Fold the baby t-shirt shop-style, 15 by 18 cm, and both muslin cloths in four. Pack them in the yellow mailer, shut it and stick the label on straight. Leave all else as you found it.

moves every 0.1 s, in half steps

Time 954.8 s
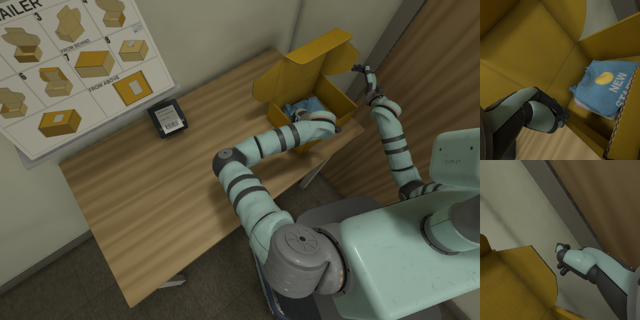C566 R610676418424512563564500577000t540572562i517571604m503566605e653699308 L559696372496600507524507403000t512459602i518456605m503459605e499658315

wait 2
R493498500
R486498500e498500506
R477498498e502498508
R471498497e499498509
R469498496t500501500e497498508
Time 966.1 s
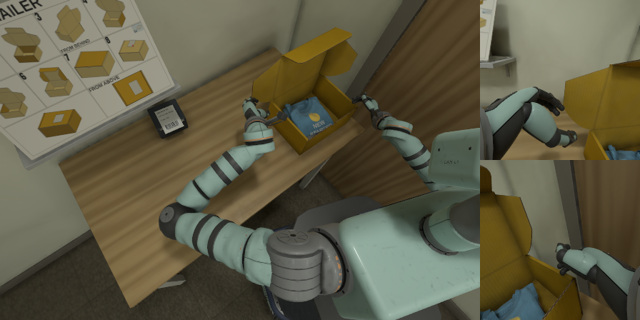C566 R615695395429553546554499584000t541572562i517571604m505565604e681692301 L523668372550560562574508433039t513487604i518435605m503435605e467662277

L467486523513486478500
L467488526512488479500
Rm499500500 L468490529512488479500
L469488530515486479500e511518498
L476490524511488484500
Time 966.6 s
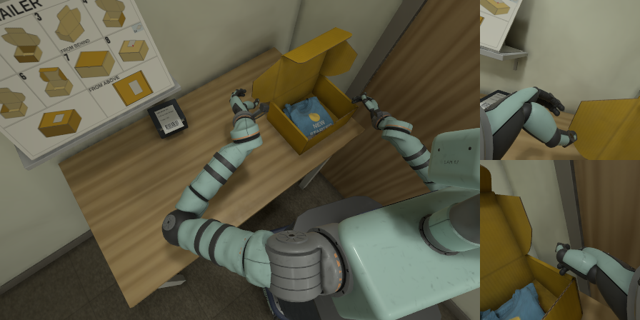C566 R615695395429553546554500584000t541572562i517571604m505565605e681692301 L513665380552541575582499443039t513487604i518435605m503435605e469666275

L485494519508492489500
L493496510505496493500
Rt499500500
hold
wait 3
L503498499
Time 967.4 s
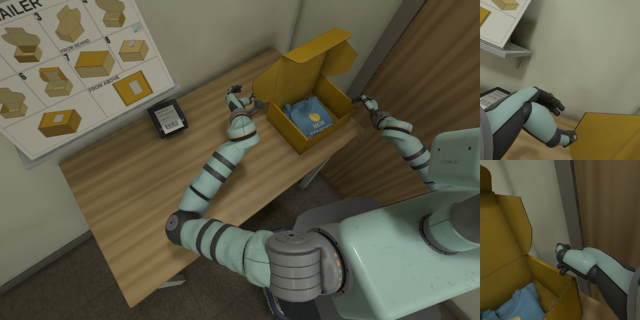C566 R615695395429553546554500584000t540572562i517571604m505565604e681692301 L511664382551535578584497446039t513487604i518435605m503435605e470668275

hold
hold
hold
L508496503t500495500i500505500m500505500
Rt500499500 L513498506
L520498509502500501500t500495500m500505500
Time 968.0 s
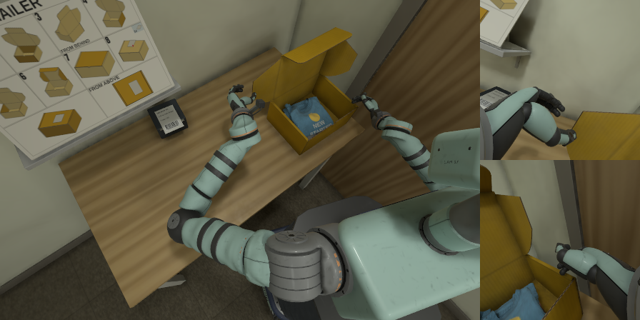C566 R615695395429553546554499584000t540572562i517571604m505565604e681692301 L512664383552535578584497446033t513484604i518438605m503438605e471669277

L525498513503500502500t500496500i500504500m500504500
L527500514t500496500i500503500m500503500e528522519
L527500514502500501500i500502500m500501500e535530517
L522500510t500499500i500501500m500501500
Rt500501500 L515498506502500501500t500499500i500501500m500501500
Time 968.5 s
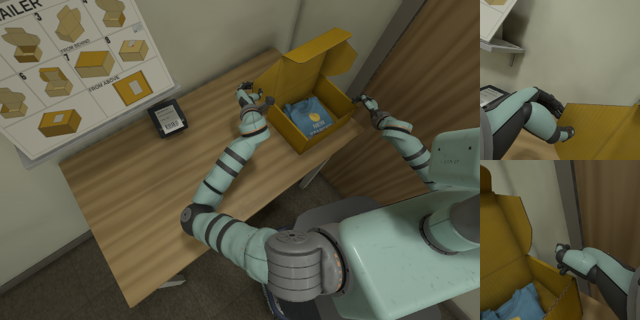C566 R615695395429553546554500584000t540571562i517571604m505565604e681692301 L519665387551535579584499446025t513480604i518442605m503442605e478674282

L508498503t500495499i500504499m500503499
Rm500500501 Lt500499500i500501500m500501500
Rm500500501
Rm499500500 Li500498501
Rm499500500 Lt500499500i500501500m500502500
Lt500496500i500504500m500505500
Li500505500
